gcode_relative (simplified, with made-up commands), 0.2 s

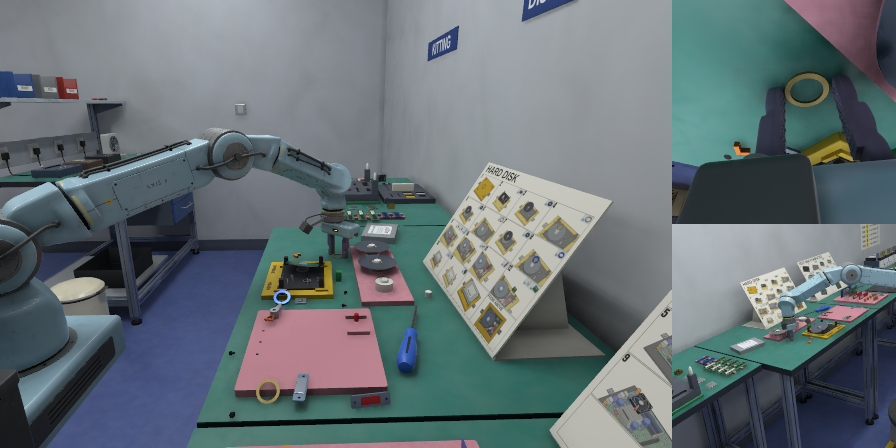R 529 -522 832, 0 0 -100, -65 -76 0, 36. Base. Camera -508 -496 1219, 96 -3 -29, -3 -100 0

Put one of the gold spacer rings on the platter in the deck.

G91 G1 X-0.1 Y-0.9 Z0.4
